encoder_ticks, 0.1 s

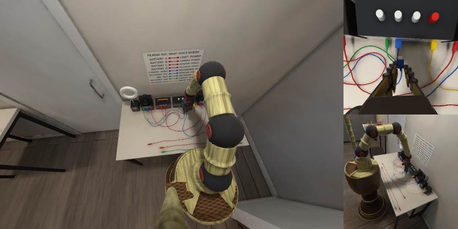R joints 2 34 39 83 2 23 -9, 603 -19 82, 3 1 -100, 10 -100 -1, 20. Torso joints 378. Base. Head -6 61. Camera 45 184 1051, 48 -5 -88, -11 -99 0
2073,2432,2493,2987,2067,2306,1943,20,378,0,0,2048,1977,2742

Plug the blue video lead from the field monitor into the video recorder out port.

2094,2487,2474,2931,2052,2326,1990,0,378,0,0,2048,1977,2742
